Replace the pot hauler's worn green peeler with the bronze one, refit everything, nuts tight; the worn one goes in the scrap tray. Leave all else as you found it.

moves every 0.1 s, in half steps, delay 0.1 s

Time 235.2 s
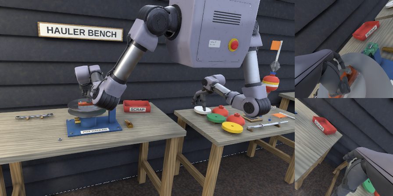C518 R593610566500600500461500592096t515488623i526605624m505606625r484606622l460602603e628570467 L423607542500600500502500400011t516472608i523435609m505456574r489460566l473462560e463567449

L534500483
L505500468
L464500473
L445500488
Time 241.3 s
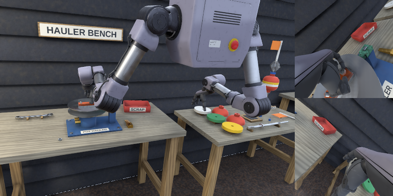C518 R593610566500600500461500592096t515488623i526605624m505606625r484606622l460602603e628570468 L427607539500600500502500400012t516472608i523434610m505456574r489460566l473462560e466568445

L463500517
L492500529i500504499
L537502528i500501499
L553500511
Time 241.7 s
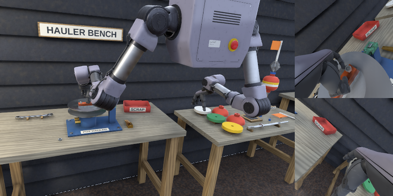C518 R593610566500600500461500592096t515488623i526605624m505606625r484606622l460602603e628570467 L422607540500600500502500400011t516472608i523435610m505456574r489460566l473462560e463567449

L534500483
L505500468
L465500472
L445500488
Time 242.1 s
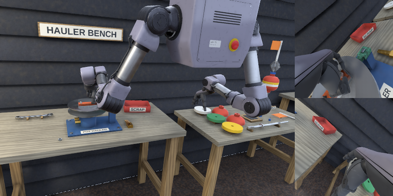C518 R594610566500600500461500592096t515488623i526605624m505606625r484606622l460602603e628570468 L429607540500600500502500400011t516472608i523435609m505456574r489460566l473462560e467568446

L460500516i500501500
L495500532i500504499
L537500528i500501500
L554500510
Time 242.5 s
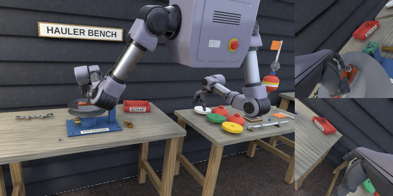C518 R593610566500600500461500592096t515488623i526605624m505606625r484606622l460602603e628570467 L422607541500600500502500400011t516472608i523435609m505456574r489460566l473462560e463567449

L533500481
L504502469
L465500472
L446500490
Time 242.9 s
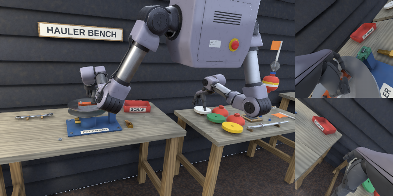C518 R594610566500600500461500592096t515488623i526605624m505606625r484606622l460602603e628570468 L429607541500600500502500400011t515473608i523435609m505456574r489460566l473462560e467568446

L463498517
L496500531i500504499
L537500528i500501500
L553502511
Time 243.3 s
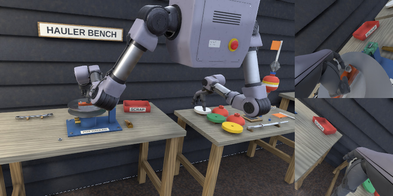C518 R593610566500600500461500592096t515488623i526605624m505606625r484606622l460602603e628570467 L422607542500600500502500400011t516472608i523435609m505456574r489460566l473462560e463567449

L533500481
L505500468
L465500472
L446500490
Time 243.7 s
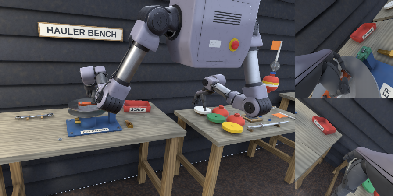C518 R594610566500600500461500592096t515488623i526605624m505606625r484606622l460602603e628570468 L429607540500600500502500400011t516472608i522435610m505456574r489460566l473462560e467568446

L460500516
L493500530
L537500528
L554500510
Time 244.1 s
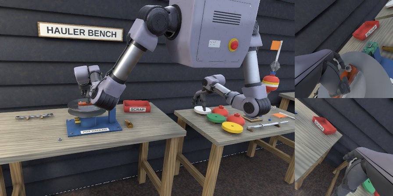C518 R593610566500600500461500592096t515488623i526605624m505606625r484606622l460602603e628570467 L422607541500600500502500400011t516472608i523435610m505456574r489460566l473462560e463567449

L534500483
L504502469
L464500473
L445500488
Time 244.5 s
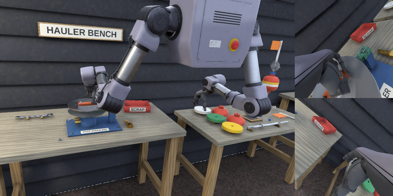C518 R594610566500600500461500592096t515488623i526605624m505606625r484606622l460602603e628570468 L429607540500600500502500400011t516472608i523435610m505456574r489460566l473462560e467568446

L465500516
L501502531
L538500530
L553500511
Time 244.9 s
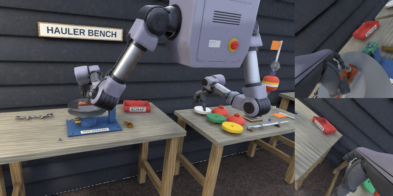C518 R593610566500600500461500592096t515488623i526605624m505606625r484606622l460602603e628570467 L423607541500600500502500400011t516472608i523435610m505456574r489460566l473462560e463567449

L534500483
L504500469
L463498472
L446500487
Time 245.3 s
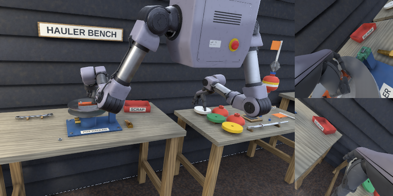C518 R594610566500600500461500592096t515488623i526605624m505606625r484606622l460602603e628570468 L430607541500600500502500400011t516472608i523435610m505456574r489460566l473462560e467569446

L473500506
L511502514500498500500
L525500513500484500500
L513498506500470500500
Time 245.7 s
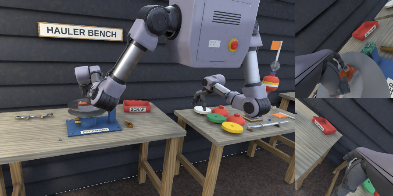C518 R593610566500600500461500592096t515488623i526605624m505606625r484606622l460602603e628570468 L424607540500600500502500400011t516472608i523435610m505456574r489460566l473462560e464567446

L502496499500460500500
L499496498500460500500
L502496499500460500500
L500498500500466500500
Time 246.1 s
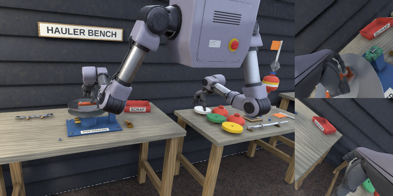C518 R593610566500600500461500592096t515488623i526605624m505606625r484606622l460602603e628570467 L426607540500600500526500404011t516472608i523435610m505456574r489460566l473462560e471570447

L500498500500478500500
L500500500
hold
hold
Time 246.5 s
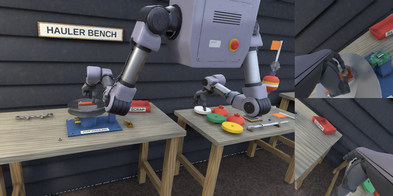C518 R593610566500600500461500592096t515488623i526605624m505606625r484606622l460602603e628570468 L426606540500600500542500409011t516472608i523435610m505456574r489460566l473462560e475572449

hold
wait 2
L500500500498508501500
L499500503498518501500
L499498503500522500500
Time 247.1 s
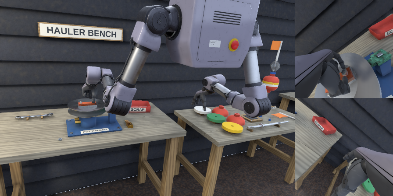C518 R594610566500600500461500592096t515488623i526605624m505606625r484606622l460602603e628570468 L426606540500600500540500408011t516472608i523435610m505456574r489460566l473462560e475572449

L499498503502520499500
L500500500500512500500
L500500500500506500500
L500500500
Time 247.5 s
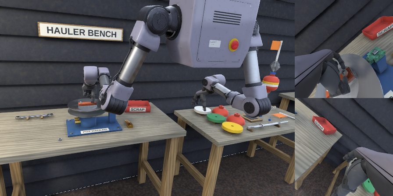C518 R593610566500600500461500592096t515488623i526605624m505606625r484606622l460602603e628570468 L426606541500600500528500404011t516472608i523435610m505456574r489460566l473462560e471570448

hold
Lt500499500i500502500
Lt500496500i500505500
Lt500496500i500505500
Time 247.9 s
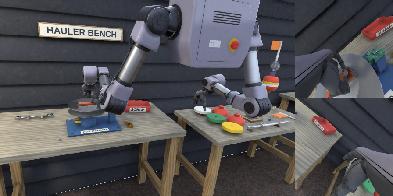C518 R593610566500600500461500592096t515488623i526605624m505606625r484606622l460602603e628570468 L426606541500600500527500404011t516472608i522435610m505456574r489460566l473462560e471570448

Lt500496500i500505500
Lt499500500i500501500
Lt500500499i500503498m500500499r500500499l500500499
Lt501496497i500506496m500500497r500500497l500500497
